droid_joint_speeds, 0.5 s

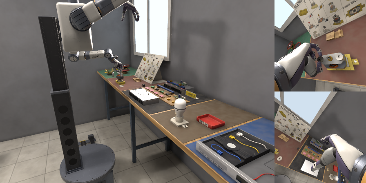R joints 117 13 -78 104 -97 102 -90, 449 47 1373, 0 0 -100, 100 0 0, 96, tips 15 -12 123, 21 106 124, 4 106 125, -13 107 122, -28 104 102. L joints -14 43 -6 118 10 -69 49, 432 375 912, 0 4 -100, -92 -38 -1, 5, tips 10 -32 107, 25 -61 108, 7 -44 69, -10 -41 63, -21 -40 56. Torso joints 846. Camera -47 -1209 1237, 38 87 -31, 91 -40 -3

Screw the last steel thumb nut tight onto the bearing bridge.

[0.00, 0.00, 0.00, 0.00, 0.00, 0.00, 0.00, 0.00, 0.000, 0.000, 0.000, 0.000, 0.000, 0.000, 0.000, 0.000, 0.000, 0.000, 0.000, 0.000, 0.000, 0.000, 0.000, 0.00, 0.00, 0.00, 0.00, 0.00, 0.00, 0.00, 0.93, -0.015, 0.022, 0.007, 0.016, -0.018, 0.006, 0.000, 0.000, 0.000, 0.000, 0.000, 0.000, 0.000, 0.000, 0.000, 0.000]
